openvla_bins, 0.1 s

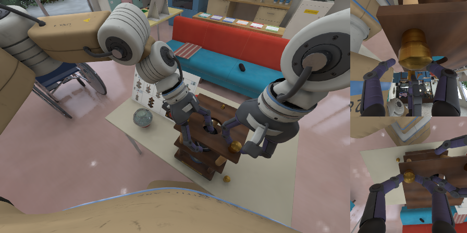R 158 73 308, 0 58 81, -74 -55 40, 21, tips 0 -18 145, 0 20 146. L 87 62 357, 54 73 42, 55 -68 49, 59, tips 0 38 146, 0 -38 146. Base. Head 4 54. Camera 634, 0 -58 -81

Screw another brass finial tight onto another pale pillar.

128 128 128 128 128 128 11 128 128 128 128 128 128 128 128 128 128 128 128 120 128 128 128 128 128 128 128 128 128 128 128
